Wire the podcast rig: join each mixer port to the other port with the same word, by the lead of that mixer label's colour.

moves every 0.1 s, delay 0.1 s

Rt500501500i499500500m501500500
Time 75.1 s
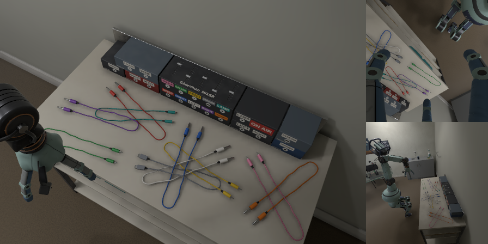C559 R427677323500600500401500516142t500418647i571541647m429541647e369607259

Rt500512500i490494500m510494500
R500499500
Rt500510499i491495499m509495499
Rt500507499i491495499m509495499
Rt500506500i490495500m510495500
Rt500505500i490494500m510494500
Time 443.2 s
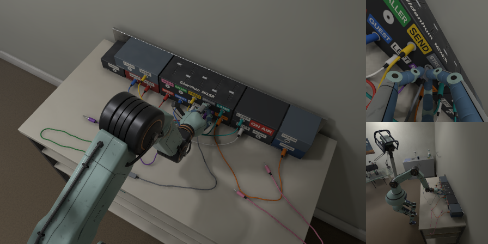C559 R522743411545537581587460470007t500486646i505503644m489509646e475640335

R505501510
R506502510t500521488i484490488
R505503509i483489486m524483481
R504503507
hold
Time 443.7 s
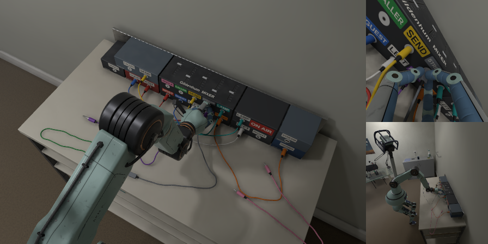C559 R523742413545536582587460470005t500486646i503502642m490510646e475640335

hold
R502502503
R500501500
R499500499
Rt500516492i487492490m518486488
Rt500506498i495497497m507495497
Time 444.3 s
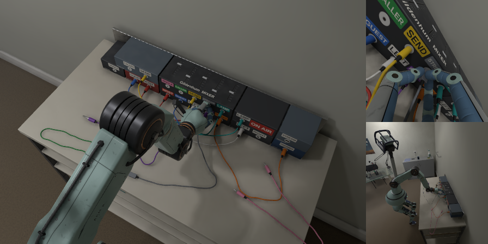C559 R523742413545536582587461470005t500486646i503502642m490510646e475640335

Rt500499500i501501500m499500500
Rt500497500i503502500m497501500
Rt500495499i504502500m496502499
Rt500493499i512506502m493502499
Rt500495500i512506503m493501500
Ri510505503m496499501
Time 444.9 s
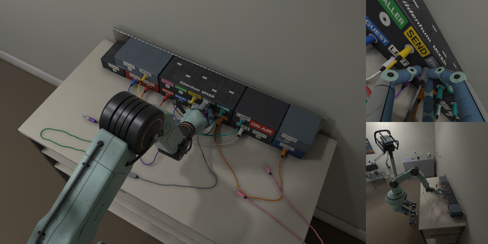C559 R523742413545536582587460470020t500479646i511506644m484513646e475640335

hold
Ri503502501
Ri502501501m500499500
hold
Ri502501501
R500500499
R499497498i503502501
R497493495i502501501
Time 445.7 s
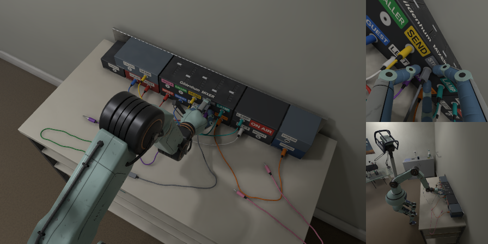C559 R522742413545536582587460470028t500477646i518511646m481511647e475640335

R492487491500499500500
R487483487500497500500i499500500
R478483484500493500500t500505498i493496497m506496497
R469486482500488500500t500503500i498499499m502499500
R463492485499484500500t500505498i492495497m507496497
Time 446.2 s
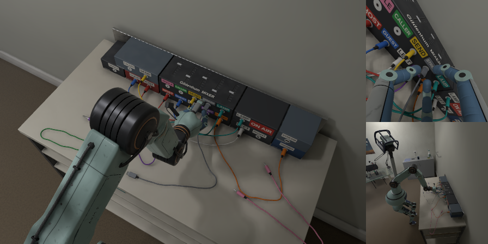C559 R514735406539536585589460476023t500480646i517510646m484509645e473632331

R461498490498482500500t500498501i501501501m498501501
R462502496498481500500t500504499i494497498m505497498
R464505500497481500500t500498502i503502502m497502502
R465506501497481500500t500499501
R464506502497480500500
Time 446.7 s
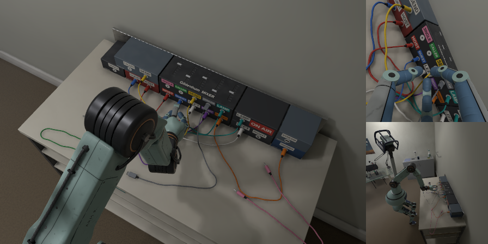C559 R494735402510540591591459508018t500482646i514508646m485508645e472627327

R464506502497480499500
R465506502497481499500
R465506502497481499500i501500500
R465506503497481499500
R465505503497481499500
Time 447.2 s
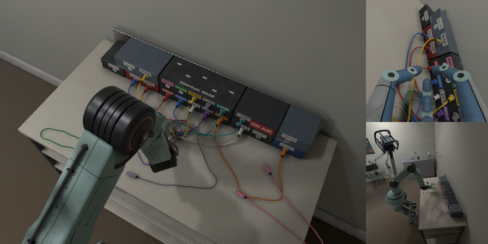C559 R473738403479545587581459541023t500480647i517510647m483510647e472627328

R465505502498481498500
R464506502498481498500
R465506503497481498500
R465506503497481498500
R464505503498481498500
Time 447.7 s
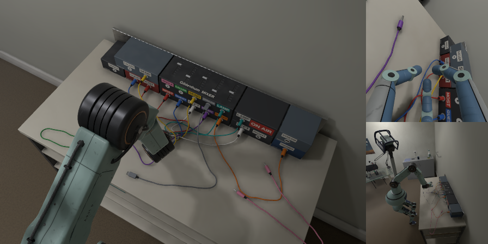C559 R453741403453550572560459568023t500480647i517510647m483510647e468629331

R465505503499481498500
R465506502499481497500
R465506502498482497500
R466506503498483498500
R471510503499484498500
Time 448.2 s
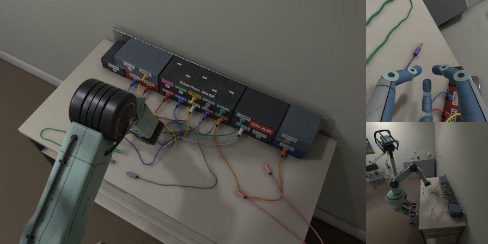C559 R434744404434555551531459585023t500480647i517510647m483510647e462632336

R478514502499487498500
R487514502499492499500
R494511501500497500500
R498506500
R500502500500500500500
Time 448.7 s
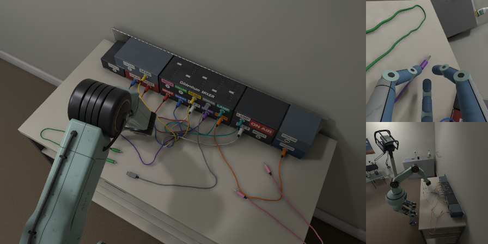C559 R425751404428557539516459590023t500480647i517510647m483510647e458638342

hold
hold
R496503503500499500500
R490506507
R485510511500498500500
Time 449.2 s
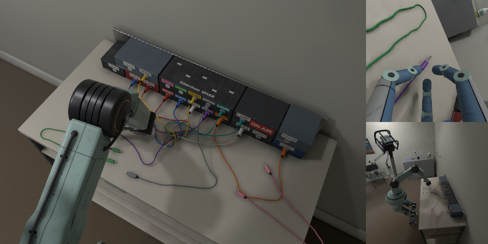C559 R424752405427557538515459590023t500480647i517510647m483510647e458639342

R483513513500498500500
R486515509500498500500
R492515505
R497511502
R499507500t500505500i495497500m504497500
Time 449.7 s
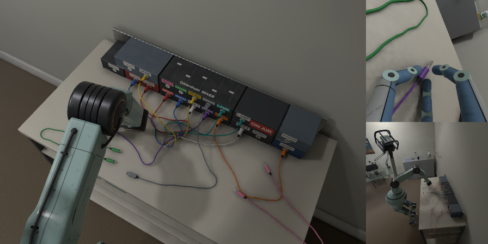C559 R417759409426557536512459590023t500480647i517510647m483510647e454646347

R500506500
R500507501t500503501i495497500m504497500
Rt500497501i495497500m498499500
Rt500499500i496498498m502496498
Rt500501499i495497496m504494497
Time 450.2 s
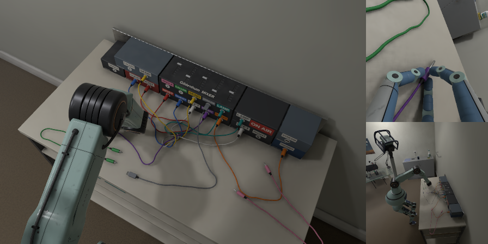C559 R417760409426557536512459590012t500487645i511506647m488510646e454648348

Rt500501500i497498497
R501502501
R501500500
R501496500
R501491500
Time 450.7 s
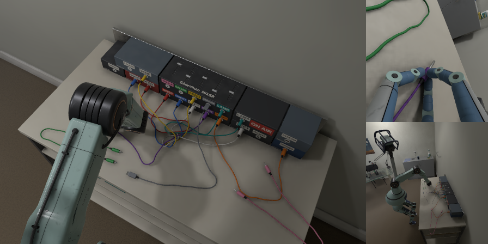C559 R417760409426557536513459590009t500487645i508504644m488510646e454648348

R501486499i501501501m502496499
R501484499
R501487500
R501490500
R501495500
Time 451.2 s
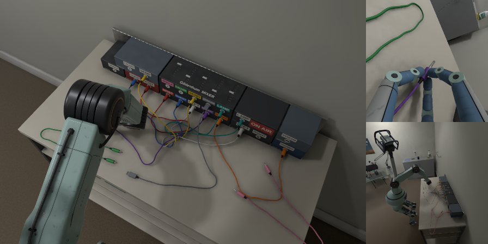C559 R417753409427557536512459590010t500486646i508505645m488509646e454642345

R500498500
hold
hold
R504495499500503500500
R509490497500506500500
R516482494500510500500
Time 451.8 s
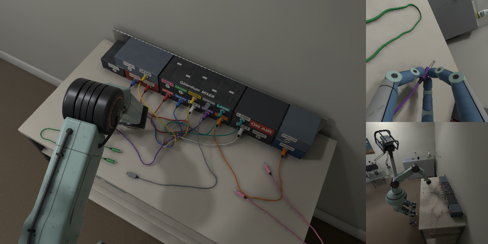C559 R419751409428557538515459590010t500486646i508505645m488509646e454640344

R523475492500515500500
R527473490500517500500
R529473489500518500500
R531477489500519500500
R532481488500519500500
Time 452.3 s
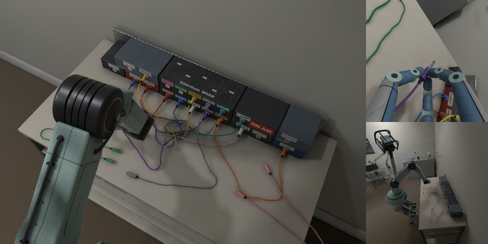C559 R433738405442557558541459582010t500486646i508505645m488509646e457626334

R533483488500519500500
R533484489500519500500
R533485489500519500500
R533486488500518500500
R533486488500518500500t500504498i499500499m502495498
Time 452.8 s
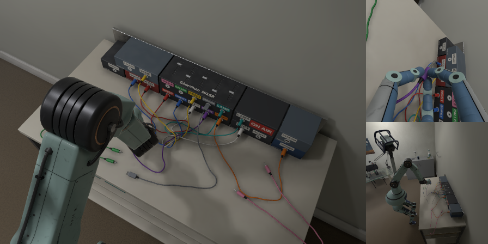C559 R451729399466557575567459562010t500486646i508505645m488509646e459614323

R534487488500519499500t500503499m502496499
R535491486499519499500
R535495484500519500500t500504498i499499500m504495498
R536497484500519500500t500505498i498499500m505495497
R537498484500519500500t500506497i498498499m506494496
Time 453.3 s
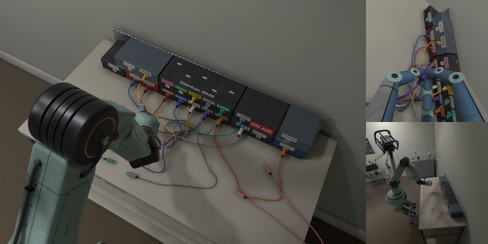C559 R471724392493557582584459535009t500486646i507505644m487508647e459608315

R536498484500519499500i497498498m507494496
R536499483500520499500t500507497i497498498m508493496
R536500483500519500500
R538501484500519500500i498499499
R541505484499519500500
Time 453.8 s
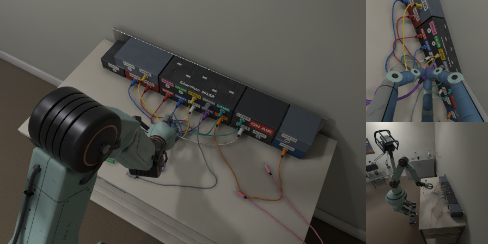C559 R492723383522557579591459504006t500487646i505503643m488509647e461606311

R543509485499519500500
R545512485500520499500
R547513485500520499500
R548515486500518499500
R548516487500517500500
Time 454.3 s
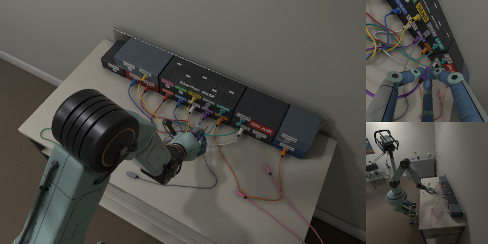C559 R518729375548557566587459472006t500487646i505503643m488509647e467610313

R547519489500513500500
R547522490500508499500
R547525492500502499500
R545527495500497500500
R541527499500494500500i499499500m507492495
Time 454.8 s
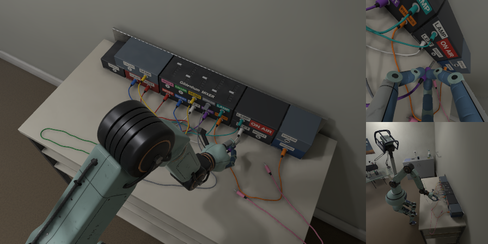C559 R544740370558557558582459459006t500487646i505503643m488509647e480622316

R537525504500491500500
R531522510500488500500
R525519514500486500500
R519516515500488500500
R515512514500490500500
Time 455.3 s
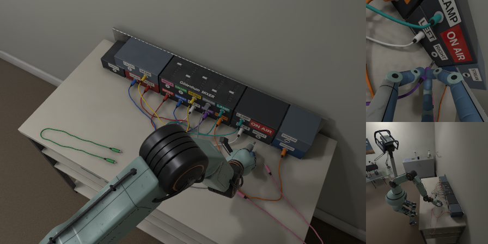C559 R561752375545557568588459476006t500487646i505503643m488509646e496639315

R510508511500494500500
R505504507500497500500t500506497i501500500m505493496
Rt500504498i502501501m503493497
hold
Ri500501500
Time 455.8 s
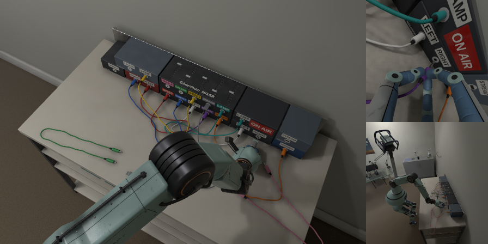C559 R564755379540557572590459483007t500487646i506503644m488508646e500646315

Rt500503499i502501501m502496499
R500500501
R501500502
R502500504m503496498
R502500506
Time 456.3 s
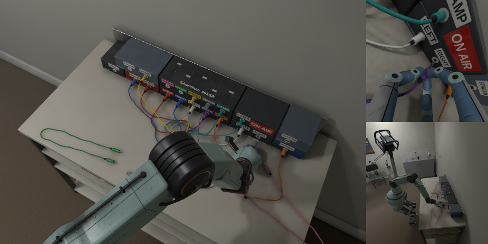C559 R565755380540557572590459483010t500486646i508504645m487508647e500646315

R503500506501499499500
R504501506501498499500
R505502505501497499500
R503503504
R500503502501499500500
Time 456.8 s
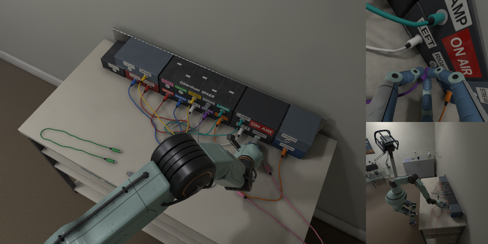C559 R567756383538556574590458485009t500486646i508504645m487508647e501648315

Rt500504498i499500499m504497498
Rt500505497m505496497
Rt500505497i497499498m506495496
Rt500506497i497498498m507494496
R501501501t500504498i498499499m506495497
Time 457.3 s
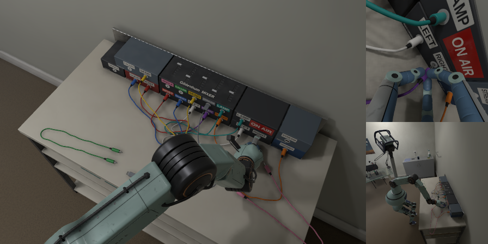C559 R566756383538555574590458486008t500487645i506504643m487509646e501649315

R501502501t500501499i500500501m502498499
R500504500501501500500t500499500i502501500m499501500
R500505500501502499500t500499500i502501500
R500505500500502499500t500499500i502501500m499500500
R500504500500502500500
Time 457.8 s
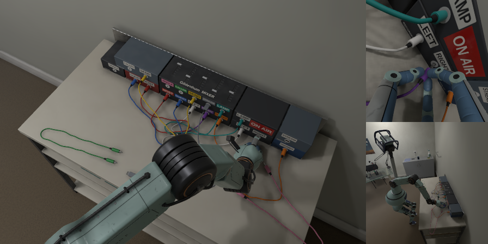C559 R566757383540554574589458484011t500485645i508505643m487510646e501650316

hold
hold
Rt500498501i504503502m502497500
hold
Rt500498501m503497500
Rt500502500i498499500m502498499
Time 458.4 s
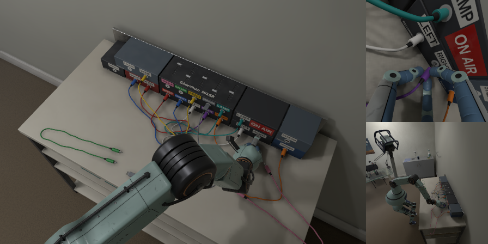C559 R567758383540554574589458482015t500484646i513507645m487508646e501651316

R500500500t500505498i493496497m506496496
Rt500509496i489494495m510494494
Ri489494494m509494494
hold
Rt500506497
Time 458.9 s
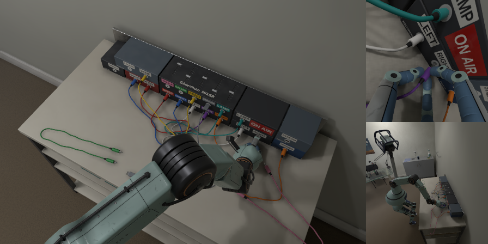C559 R567758383541554574589458482012t500486646i513507646m489507645e501651316

Rm508495495
hold
Rt500509495i486492492m512493493
R500500500t500519489i475486482m524486483
R500499500t500528481i465480468m533481469
R500499500m533480469
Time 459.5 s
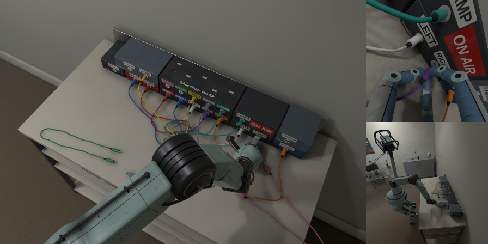C559 R567757383541554574589458482010t500487645i512506645m490507645e501650316

R501500500
R501501502
R503502504i467483471
R505502508
R506503511
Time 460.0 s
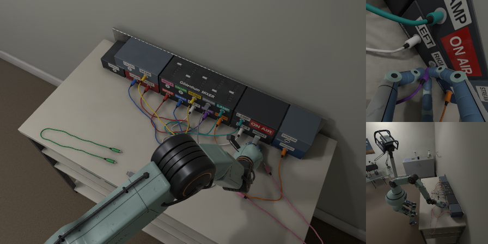C559 R567756383541554574589458482008t500487644i510505643m489507645e501650316

R508503514
R510503517
R509502516
R508502515
R506502511
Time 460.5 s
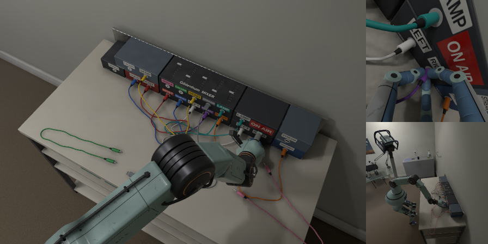C559 R569756388540554574589458482008t500487644i508504642m487505645e501652317

R504502508t500527481i471484474
hold
hold
R502501504
R500500501
R500500500
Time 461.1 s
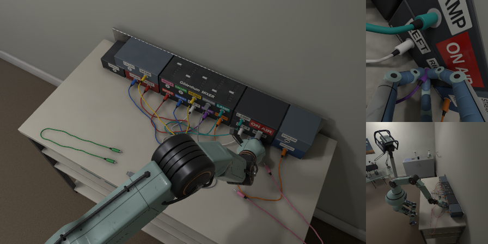C559 R570756388541554574589458482008t500487644i508504642m487505645e501653318

R500500500t500521487i477487482m529485478
Rt500508496i492495495m511494494
Rt500499500i502501501m499500500
Rt500498500i503502501m498501500
hold
R500500500
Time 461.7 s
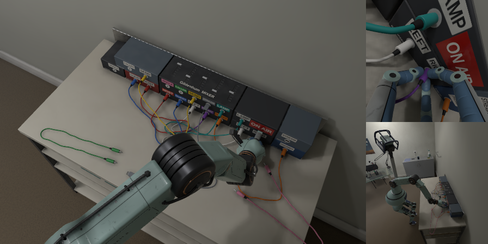C559 R570756388541554574589458482012t500484645i509505642m484507646e501652317

hold
Rm501500499
Rt500500499
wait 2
R499496498m501499500
R497491495500499500500
R496484491500498500500
R495478487499497500500t500496502i506504504m500502500
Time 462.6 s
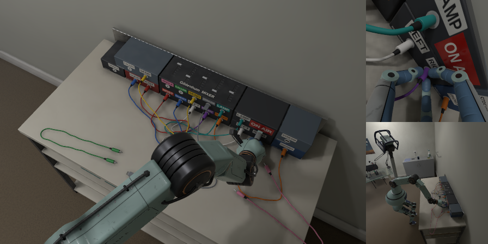C559 R569755387540554574589458483014t500484644i510505642m484507646e500650317

R496473485499493501500t500499501i501501502m504500499
R498472483499488501500t500496502i505503503m499502501
R504475478498484501500t500501500i498499500m503499499
R508482474497483502500t500500501i503502501m497502501
R512490470496482502500t500500501
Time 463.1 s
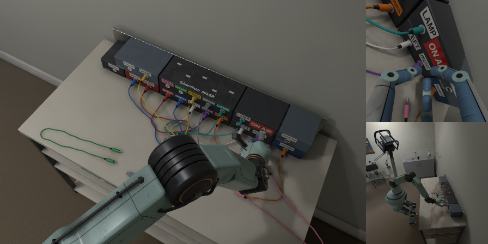C559 R568741378527556578591458499018t500481646i514508646m486508646e501639308

R515497467496482501500i503502501
R517500466497482500500
R517500465497481500500
R517500466497482500500
R517502467497482500500
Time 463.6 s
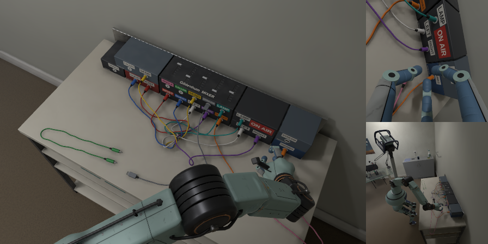C559 R575738361500562579586460531021t500481647i516509646m484509646e510645296

R514508473497482500500
R510514480497483500500
R505520492497486500500
R500522503498490499500
R498518508
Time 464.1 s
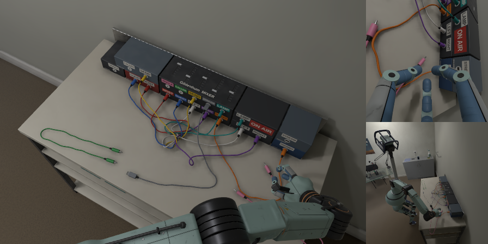C559 R582744348476566571572463559022t500481647i516509646m484509646e519667289

R498511508500498500500
R499505504
hold
hold
R499503506502501500500
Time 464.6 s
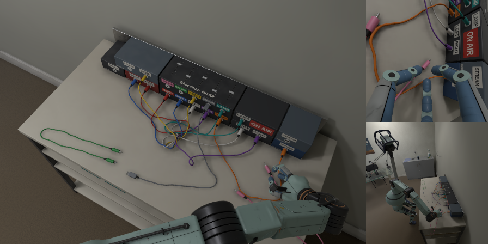C559 R581750351473567569568463563022t500481647i516509646m484509646e520675290

R498507511505501501500
R497513517507501502500
R497517519507501503500
R497517516506501502500
R498515509
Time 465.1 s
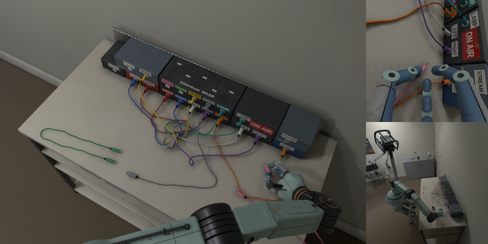C559 R579755358472560575570460559022t500481647i516509646m484509646e519684291

R499511504
R500508501t500506499i496498500m504498500
R500506501t500505500
R500507501t500504500i496497500
Rt500503501i496497500m502496501
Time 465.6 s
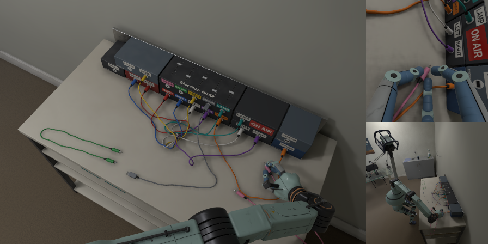C559 R579759360472558577571458557014t500486646i514508647m488510646e519692291

Rt500499501i499499500m499498500
Rt500503499i495497497m504494497
R499504501t500503499i494497497m505493497
R499502501
R499500500
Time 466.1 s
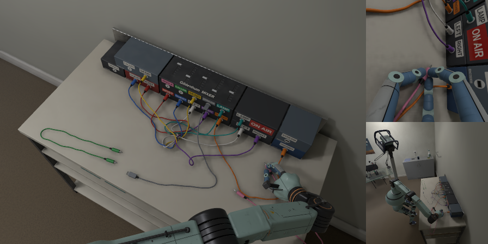C559 R579760360472558577571458557007t500489645i509505645m490510646e519692291

R500496500
R500491499
R501486496i501500501m503495498
R502484494
R502486494
